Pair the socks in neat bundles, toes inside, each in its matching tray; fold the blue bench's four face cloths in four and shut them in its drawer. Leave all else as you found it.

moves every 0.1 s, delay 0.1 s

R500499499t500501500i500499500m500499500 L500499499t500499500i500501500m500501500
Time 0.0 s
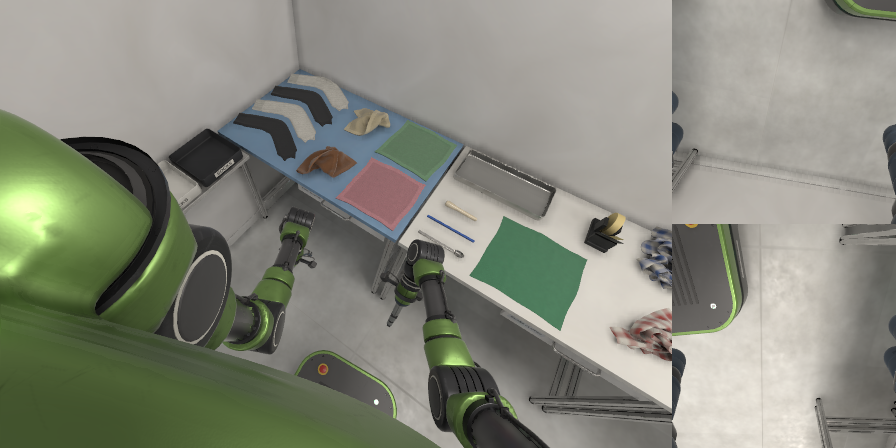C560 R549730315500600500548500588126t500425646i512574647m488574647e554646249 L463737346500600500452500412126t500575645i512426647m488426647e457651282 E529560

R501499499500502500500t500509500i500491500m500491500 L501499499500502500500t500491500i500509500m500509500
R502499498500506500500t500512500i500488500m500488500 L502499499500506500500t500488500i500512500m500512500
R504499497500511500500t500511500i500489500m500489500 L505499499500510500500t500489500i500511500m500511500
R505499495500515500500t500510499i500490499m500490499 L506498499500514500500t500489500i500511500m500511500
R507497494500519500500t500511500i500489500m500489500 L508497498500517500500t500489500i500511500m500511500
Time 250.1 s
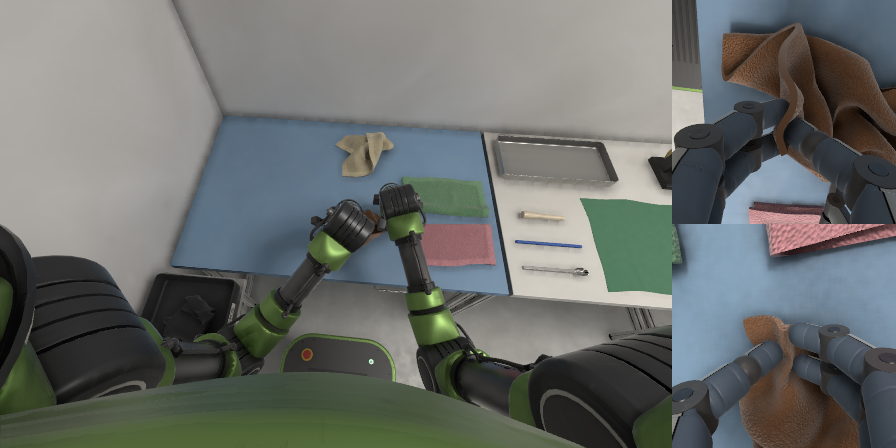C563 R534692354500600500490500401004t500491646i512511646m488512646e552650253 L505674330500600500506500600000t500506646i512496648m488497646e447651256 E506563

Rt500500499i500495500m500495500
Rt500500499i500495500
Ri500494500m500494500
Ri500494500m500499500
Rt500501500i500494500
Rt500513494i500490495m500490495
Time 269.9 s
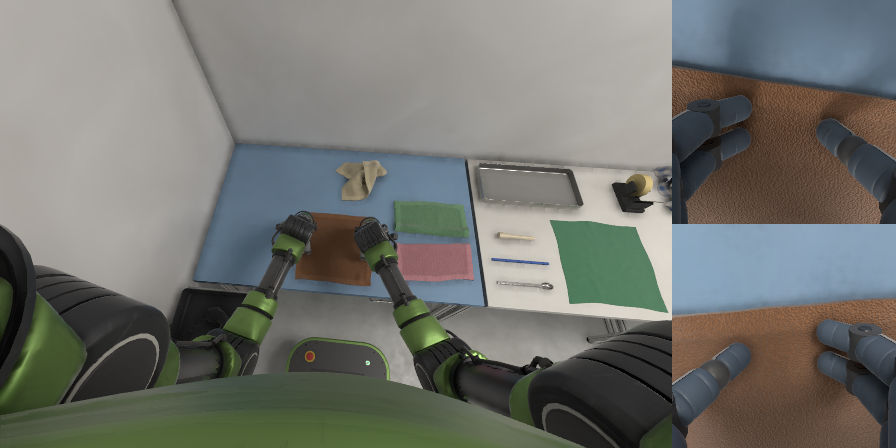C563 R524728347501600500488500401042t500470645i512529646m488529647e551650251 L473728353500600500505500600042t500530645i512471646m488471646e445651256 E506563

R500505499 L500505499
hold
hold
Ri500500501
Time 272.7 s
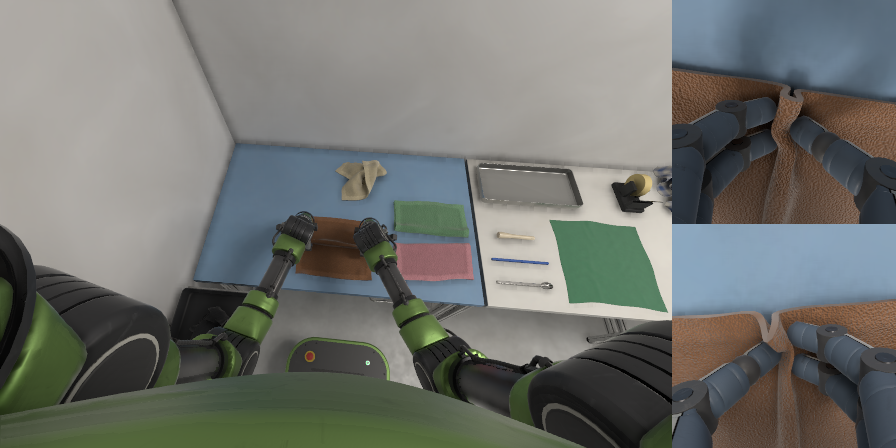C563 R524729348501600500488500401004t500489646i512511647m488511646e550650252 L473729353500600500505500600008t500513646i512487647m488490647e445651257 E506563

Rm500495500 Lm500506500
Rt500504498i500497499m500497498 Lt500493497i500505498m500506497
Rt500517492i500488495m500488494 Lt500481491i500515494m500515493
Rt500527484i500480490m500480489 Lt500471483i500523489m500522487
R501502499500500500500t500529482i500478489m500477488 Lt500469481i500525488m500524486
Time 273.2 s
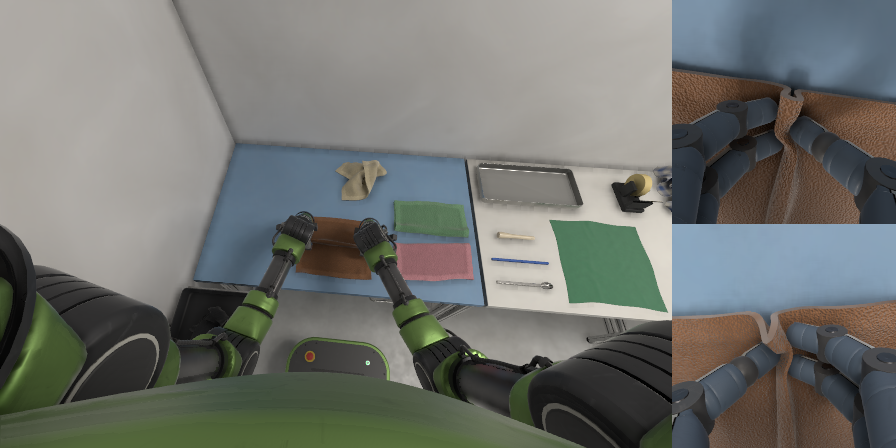C563 R524729348500600500488500401002t500490644i512509645m488508646e550650252 L473729353500600500505500600004t500512645i512488646m488494646e445651257 E506563

R501502499t500527483 Lt500471482m500523487
Ri500480490 Li500523489
Lt500474484
hold
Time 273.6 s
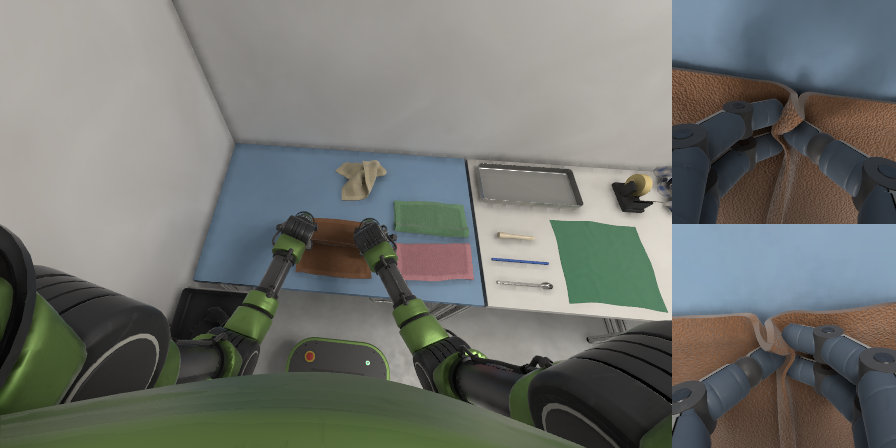C563 R524729348500600500488500401000t500492643i512507645m488507645e550650252 L473729353500600500505500600000t500508643i512491645m488494646e445651257 E506563

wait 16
R501495499 L499496498
R501488500 L499489499
R501482500 L499482500
R501477501i500481490 L499477501
R501475501 L500474501
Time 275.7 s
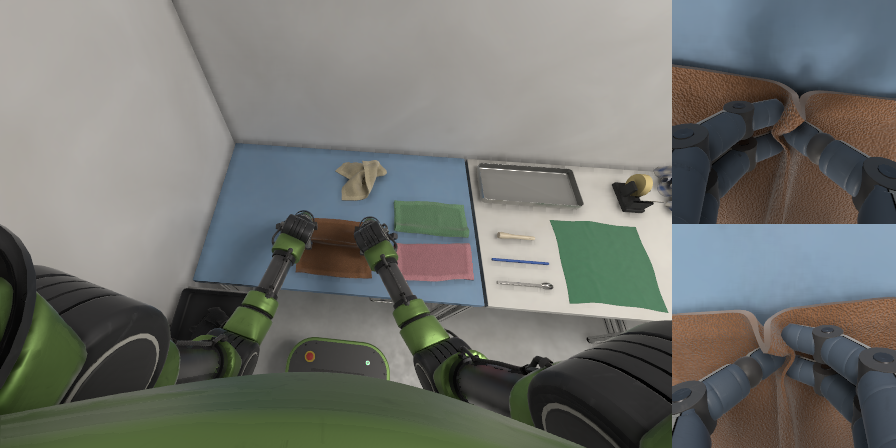C563 R524727347500600500488500401000t500492643i512507644m488507645e551650251 L473727353500600500505500600000t500508643i512492645m488494646e445651256 E506563

R502473502 L500473502
R502471503501500500500 L500470504501500500500
R502469505502500500500 L500468506502500500500
R501466508 L500465508503500500500
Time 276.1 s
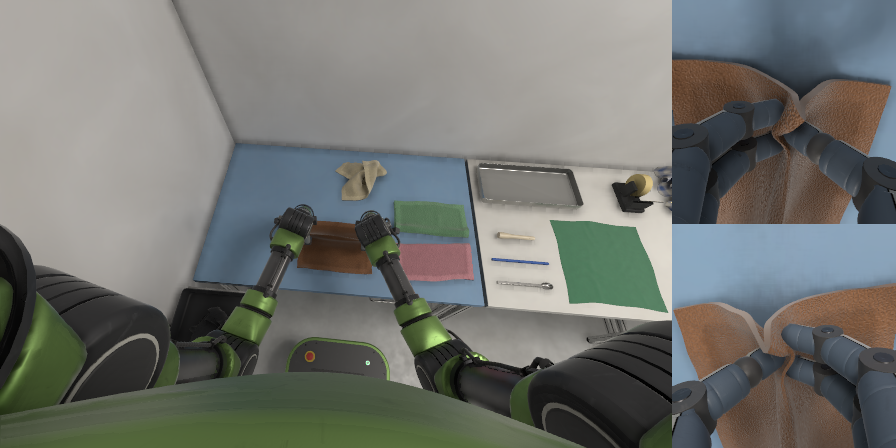C563 R524718349500600500488500401000t500492643i512507644m488507645e551650250 L473718354500600500505500600000t500508643i512492645m488494646e445651255 E506563

R501465511503500499500 L500464510503500500500
R502465512503500499500 L500465511503500500500
R502468513503500499500 L501467512503500500500
R502471513503500500500 L501471512503499500500
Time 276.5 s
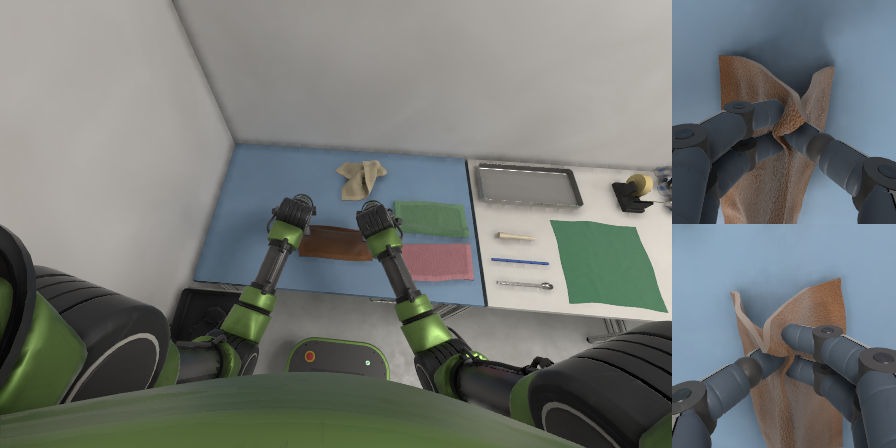C563 R524707352501600503488503401000t500492643i512507644m488507645e551650251 L474707357500600503505497600000t500508643i512492645m488494646e445651256 E506563

R502475513503500500500 L501475512503500500500
R502478512503501500500 L501478512504500500500
R502481512503501500500 L501480512
R502483512503501500500 L501482513503500500500
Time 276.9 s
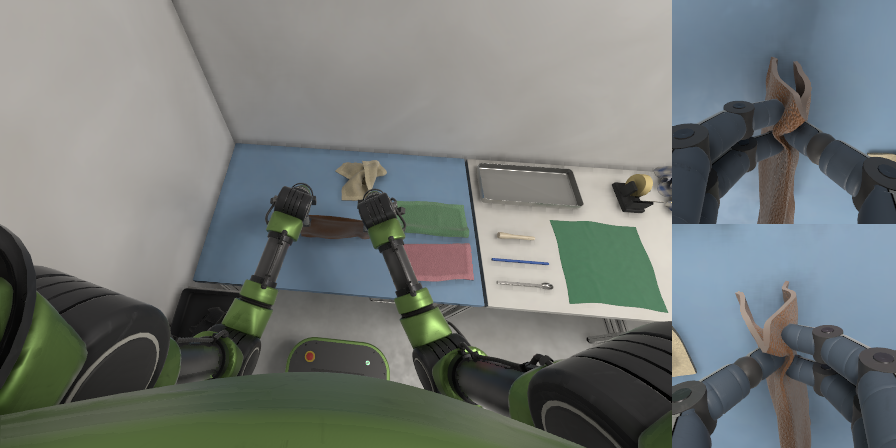C563 R525699356501600507488507401000t500492643i512507644m488507645e550650253 L474699361500600507505493600000t500508643i512492645m488494646e446651258 E506563

R501486512503501500500 L501485512503500500500
R501490509 L500490508
L500495504
hold
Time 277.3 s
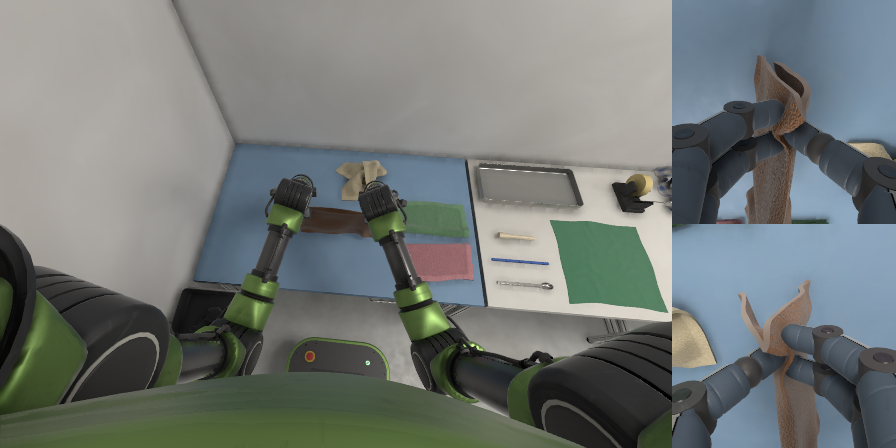C563 R525694360501600509487509401000t500492643i512507644m488507645e549649256 L475694365500600510505490599000t500508643i512492645m488494646e447650261 E506563

hold
hold
hold
hold
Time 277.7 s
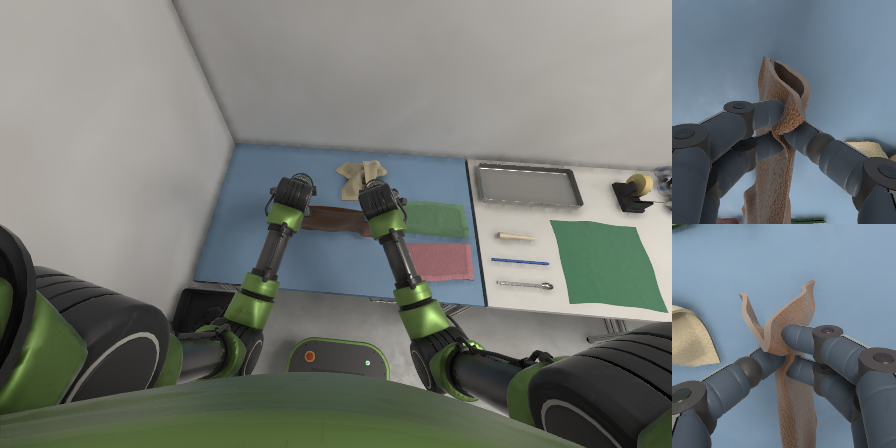C563 R525694361501600510487510401000t500492643i512507644m488507645e549649256 L475694366500599510505490599000t500508643i512492645m488494646e447650261 E506563

hold
hold
hold
hold
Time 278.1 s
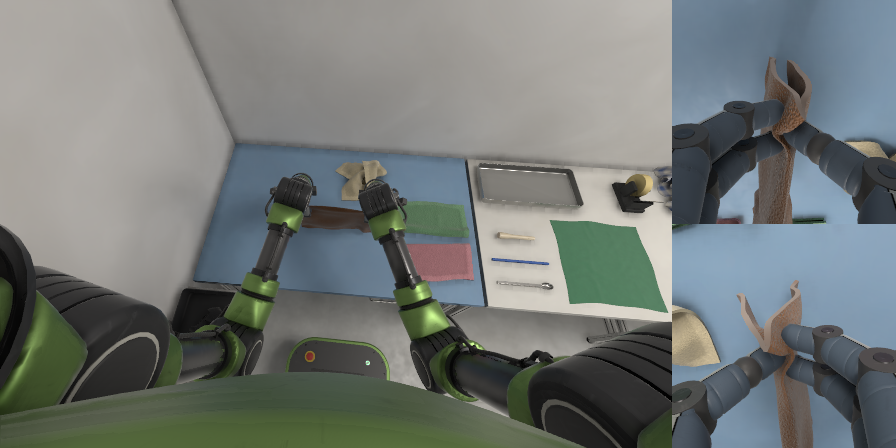C563 R525694361501600510487510401000t500492643i512507644m488507645e549649256 L475694366500599510505490599000t500508643i512492645m488494646e447650261 E506563

hold
hold
hold
hold
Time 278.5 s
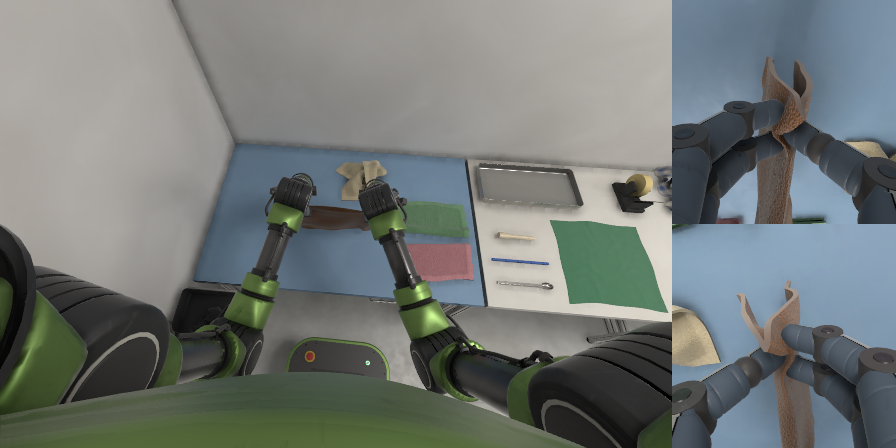C563 R525694361501600510487510401000t500492643i512507644m488507645e549649256 L475694366500599510505490599000t500508643i512492645m488494646e447650261 E506563

hold
hold
hold
hold
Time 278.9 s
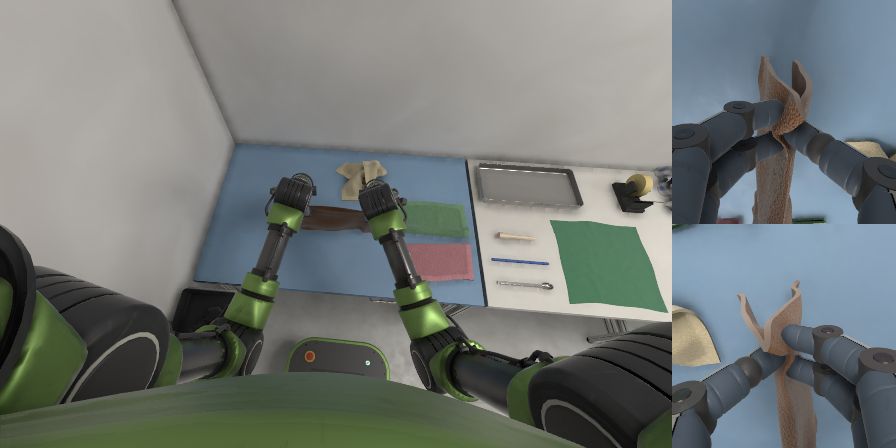C563 R525694361501600510487510401000t500492643i512507644m488507645e549649256 L475694366500599510505490599000t500508643i512492645m488494646e447650261 E506563

hold
hold
hold
hold
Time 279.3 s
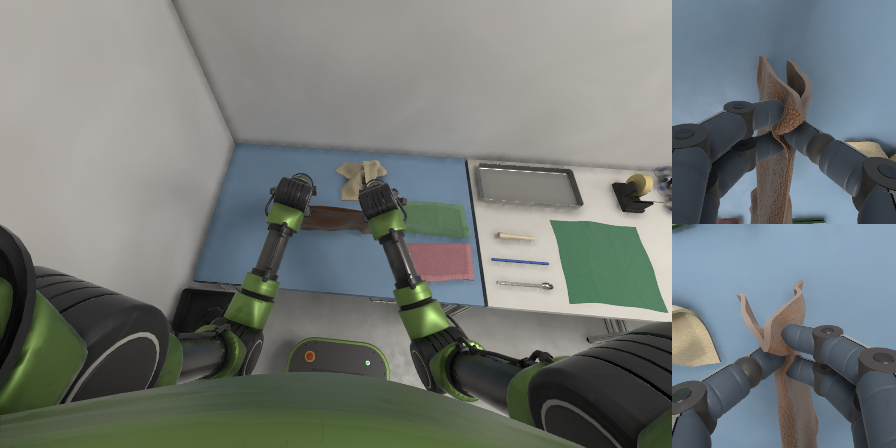C563 R525694361501600510487510401000t500492643i512507644m488507645e549649256 L475694366500599510505490599000t500508643i512492645m488494646e447650261 E506563

hold
hold
hold
hold
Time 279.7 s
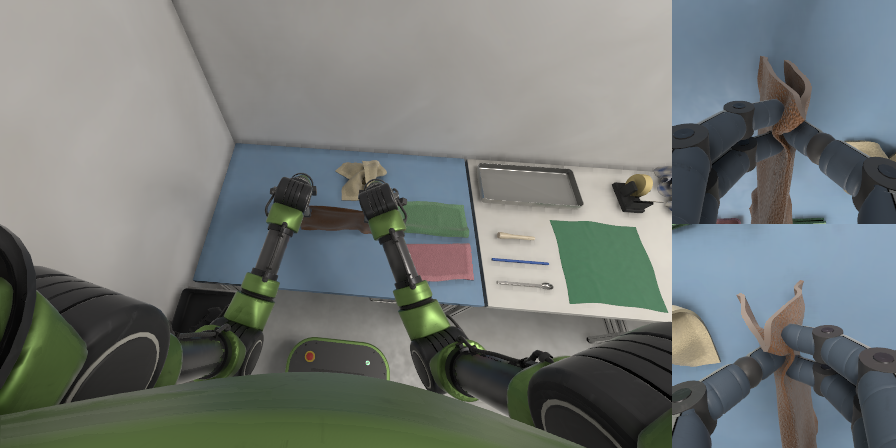C563 R525694361501600510487510401000t500492643i512507644m488507645e549649256 L475694366500599510505490599000t500508643i512492645m488494646e447650261 E506563

hold
hold
hold
hold
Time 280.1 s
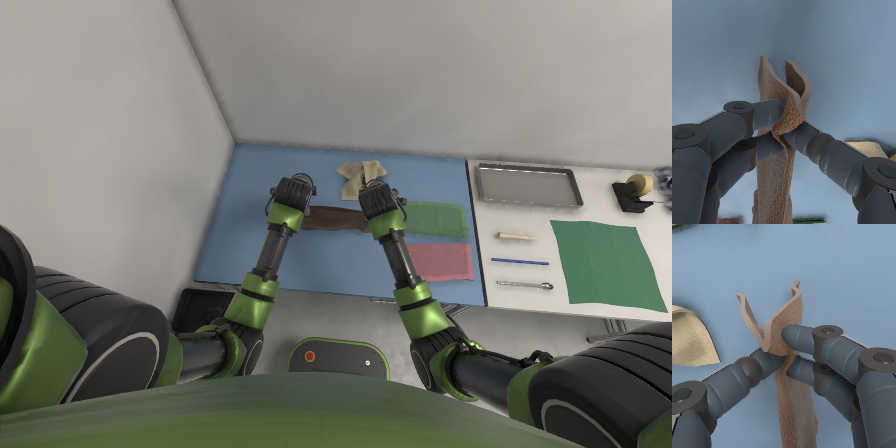C563 R525694361501600510487510401000t500492643i512507644m488507645e549649256 L475694366500599510505490599000t500508643i512492645m488494646e447650261 E506563

hold
hold
hold
hold
